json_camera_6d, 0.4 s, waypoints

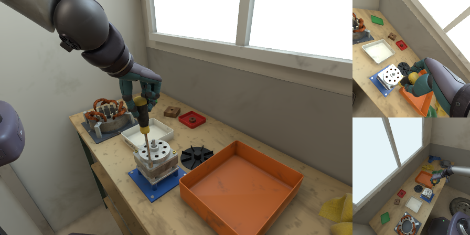R -88 -21 500, 4 86 51, 53 -45 71, 24, tips 15 27 125, 23 67 125, 6 65 125, -10 43 56, -22 42 50. Base. Camera 1360, -5 -86 -51
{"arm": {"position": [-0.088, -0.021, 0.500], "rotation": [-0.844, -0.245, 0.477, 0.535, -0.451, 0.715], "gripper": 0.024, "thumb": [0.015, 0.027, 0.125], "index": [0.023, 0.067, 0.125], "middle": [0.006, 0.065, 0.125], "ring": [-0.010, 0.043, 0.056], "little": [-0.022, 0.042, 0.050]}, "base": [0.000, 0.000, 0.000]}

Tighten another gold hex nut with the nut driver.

{"arm": {"position": [-0.088, -0.020, 0.500], "rotation": [-0.268, -0.484, 0.833, 0.963, -0.174, 0.208], "gripper": 0.009, "thumb": [0.018, 0.046, 0.119], "index": [0.021, 0.053, 0.121], "middle": [0.006, 0.059, 0.123], "ring": [-0.010, 0.044, 0.056], "little": [-0.021, 0.041, 0.051]}, "base": [0.000, 0.000, 0.000]}
